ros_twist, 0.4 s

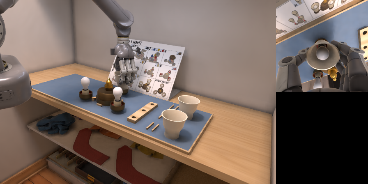R 631 196 106, 0 -5 -100, -9 -99 5, 68, tips 0 -45 175, 30 35 177, 0 46 178, -30 36 178. Base. Camera 77 -646 440, 57 73 -38, 80 -60 6

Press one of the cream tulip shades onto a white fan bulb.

twist: {linear: {x: 0.001, y: 0.000, z: -0.011}, angular: {x: 0.00, y: 0.00, z: 0.00}}
gripper: {position: 0.053}
thumb: {thumb_x: 0.000, thumb_y: 0.000, thumb_z: 0.000}
index: {index_x: 0.000, index_y: 0.003, index_z: 0.002}
middle: {middle_x: 0.000, middle_y: -0.002, middle_z: -0.004}
ring: {ring_x: 0.000, ring_y: 0.000, ring_z: 0.000}
cmd_vel: {linear: {x: 0.000, y: 0.000}, angular: {z: 0.000}}
